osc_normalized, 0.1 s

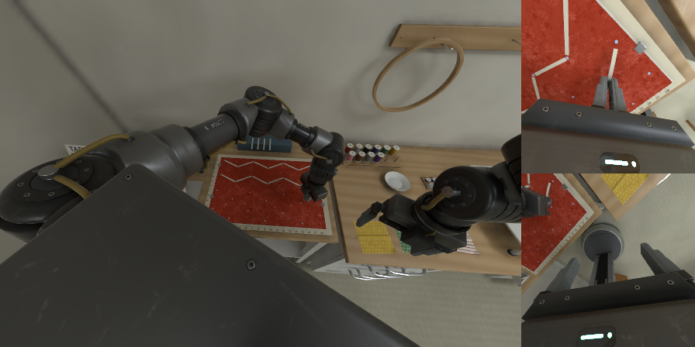R 354 -156 1108, 0 0 -100, 0 -100 0, 110. L 494 41 853, -1 0 -100, -58 -81 1, 6. Base. Head 32 56. Camera 110 36 1520, 47 30 -83, 53 -85 0

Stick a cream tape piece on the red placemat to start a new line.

[0.000, 0.000, 0.000, 0.000, 0.000, 0.000, -1.00, 0.000, 0.000, 0.000, 0.000, 0.000, 0.000, 0.94, 0.000, 0.000, 0.000, 0.000, 0.000]
